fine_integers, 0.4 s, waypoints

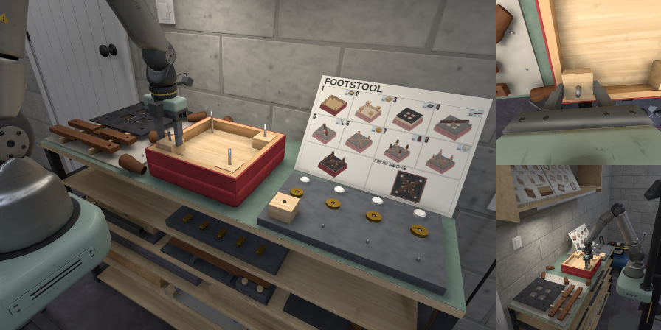R 428 34 117, 0 0 -100, 1 -100 0, 55. Base. Camera -94 -504 457, 76 41 -51, 49 -87 2
42765,3430,11715,31405,82,-72,5496,0,0,0

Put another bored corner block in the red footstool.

42772,3438,10841,31410,78,-24,4525,2,21,0
